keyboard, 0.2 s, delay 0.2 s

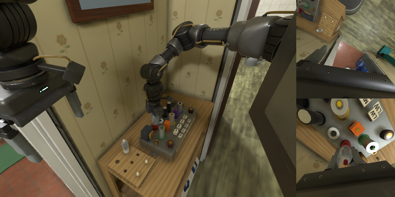R 4 559 579, 0 100 -1, 46 0 -89, 35. L -201 217 204, 0 100 0, -28 0 -96, 110. Base. Camera 671, -3 58 82, 100 6 0

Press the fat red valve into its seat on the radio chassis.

R> f5 x10
